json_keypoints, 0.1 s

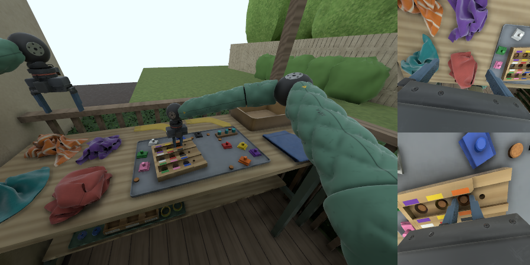R 782 8 839, 0 0 -100, 24 -97 0, 26. L 739 451 1107, 0 0 -100, 0 -100 0, 110. Camera 146 -12 1315, 84 -14 -53, -16 -99 0
{"right": {"points": [782.4, 7.8, 959.1, 776.7, 30.8, 839.2, 787.9, -14.2, 839.0]}, "left": {"points": [739.4, 451.2, 1227.0, 739.2, 386.1, 1107.0, 739.2, 516.1, 1106.9]}}

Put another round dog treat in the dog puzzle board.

{"right": {"points": [782.7, 7.1, 963.3, 776.9, 30.3, 843.4, 788.2, -14.8, 843.1]}, "left": {"points": [739.3, 450.9, 1227.1, 739.2, 385.9, 1107.1, 739.2, 515.9, 1107.1]}}
